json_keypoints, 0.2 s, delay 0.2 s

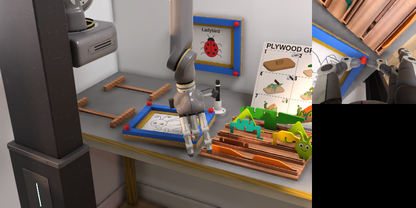R 334 -232 50, 8 -9 -99, -74 -67 0, 13, tips 0 -20 158, 30 103 173, 0 16 159, -30 95 176. Base. Camera -881 -1006 826, 72 55 -41, 59 -81 -6
{"arm": {"points": [324.6, -221.7, 169.3, 346.6, -221.3, 50.2, 322.4, -243.4, 50.2], "thumb": [0.0, -20.1, 157.8], "index": [30.3, 103.1, 173.0], "middle": [0.0, 15.9, 159.4], "ring": [-30.3, 94.7, 176.3]}, "base": [0.0, 0.0, 0.000]}

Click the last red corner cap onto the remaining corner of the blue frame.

{"arm": {"points": [324.7, -221.0, 183.8, 353.8, -214.1, 64.6, 314.9, -249.5, 64.7], "thumb": [0.0, -33.3, 158.9], "index": [30.3, 115.2, 165.2], "middle": [0.0, 29.9, 159.5], "ring": [-30.3, 110.8, 167.8]}, "base": [-0.1, 0.0, 0.000]}
